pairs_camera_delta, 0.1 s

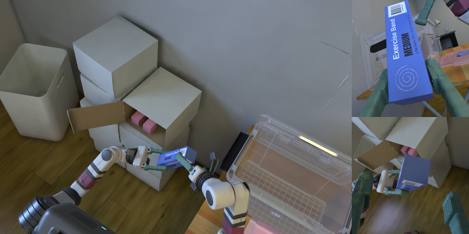R 52 159 1105, -32 -28 90, 75 51 43, 100. L -36 168 1250, 94 9 -33, -26 82 -51, 43. Camera 1911, 7 -59 -80

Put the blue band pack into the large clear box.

R: position x=+0 y=+0 z=+0 rotation rx=+0.0 ry=+0.0 rz=-0.1 | L: position x=+3 y=-1 z=-5 rotation rx=+0.9 ry=+1.8 rz=+0.3 grip=-5
